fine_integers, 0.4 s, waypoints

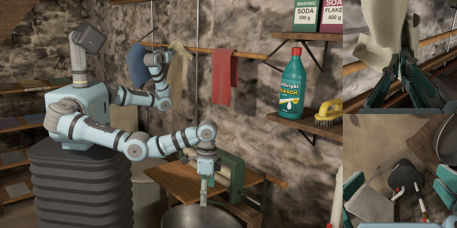R 553 -212 1096, 0 0 -100, 0 100 0, 120. L 293 522 1501, 25 97 7, -97 24 10, 2. Camera 638 -1181 1662, -20 94 -28, 98 20 0
55271,-21207,109650,7,31403,-37,11994,29348,52161,150150,-9183,13200,11281,221

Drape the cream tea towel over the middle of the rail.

55238,-21184,109688,4,31395,-21,11999,26708,50473,159701,-8110,12073,9986,0
